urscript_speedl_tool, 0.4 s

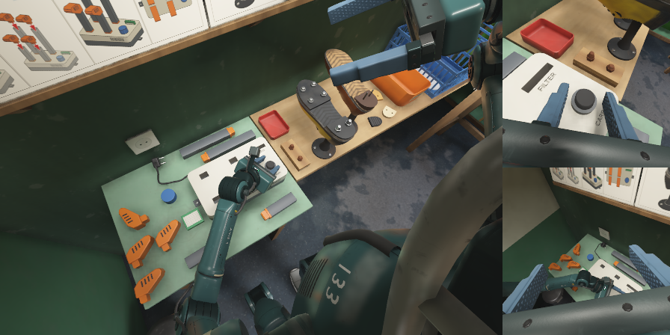R 115 204 272, -85 51 9, 13 4 99, 110. L 69 694 340, 50 58 64, 78 1 -62, 46. Base. Camera 797, 1 90 43, 100 -2 0

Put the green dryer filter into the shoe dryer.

speedl(in_tool([0.000, 0.000, 0.000, 0.00, 0.00, 0.00]), a=5) # right
rq_move(0) # right
speedl(in_tool([0.008, -0.003, -0.160, -0.07, 0.80, 0.02]), a=5) # left
rq_move(103) # left
set_base([0.000, 0.000, 0.000])
